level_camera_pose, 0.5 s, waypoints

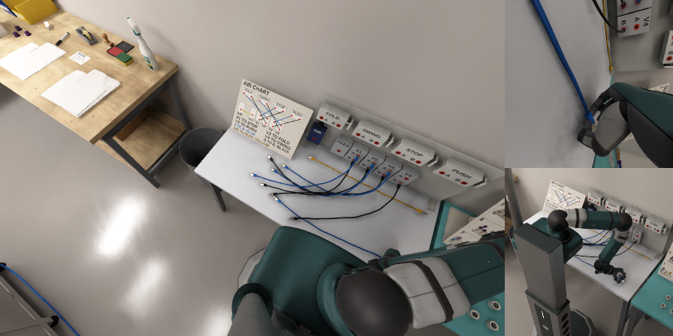R 596 996 31, 50 78 -37, 60 0 80, 1, tips 18 35 105, 18 60 107, 7 43 66. Base. Camera 1846, 0 90 44, 100 0 0
R649749258550578463560500580001t500500500i500500500m500500500 B500500500

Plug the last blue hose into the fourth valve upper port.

R649747258549579463560500580000t501511494i502487494m500501496
